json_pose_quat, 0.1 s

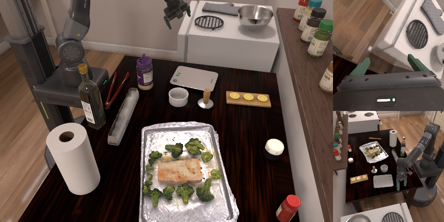R 512 356 205, 10 55 -83, 75 50 43, 110. Base. Camera 733 -954 786, -16 71 -68, 98 22 0
{"arm": {"position": [0.512, 0.356, 0.205], "rotation": [0.074, -0.409, -0.864, -0.285], "gripper": 0.110}, "base": [0.000, 0.000, 0.000]}

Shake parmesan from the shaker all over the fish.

{"arm": {"position": [0.504, 0.346, 0.200], "rotation": [0.078, -0.477, -0.817, -0.316]}}
